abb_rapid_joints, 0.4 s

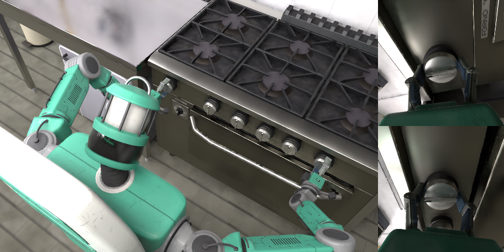R joints 85 56 51 87 132 -53 74, 687 -474 778, 100 -1 0, 0 23 -97, 66. L joints 97 28 29 94 158 -75 -122, 689 299 778, 100 -1 0, 0 7 -100, 67. Torso joints 201. Base. Camera -234 -391 1933, 53 32 -79, 55 -84 3
T_ROB_R: MoveAbsJ [85.0,55.5,50.9,86.7,132.4,-52.8,73.6], vmax, fine, tool0;
T_ROB_R: g_MoveTo 66.0;
T_ROB_L: MoveAbsJ [96.8,27.5,28.9,93.8,158.4,-74.7,-121.8], vmax, fine, tool0;
T_ROB_L: g_MoveTo 67.0;
Set_torso [200.6];
Set_base [0.0,0.0,0.0];

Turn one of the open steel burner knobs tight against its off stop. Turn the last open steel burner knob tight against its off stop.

T_ROB_R: MoveAbsJ [85.4,59.1,50.4,92.4,131.8,-54.7,72.6], vmax, fine, tool0;
T_ROB_R: g_MoveTo 95.2;
T_ROB_L: MoveAbsJ [97.9,28.8,27.6,99.2,158.0,-78.9,-123.7], vmax, fine, tool0;
T_ROB_L: g_MoveTo 95.3;
Set_base [0.0,-0.1,0.0];
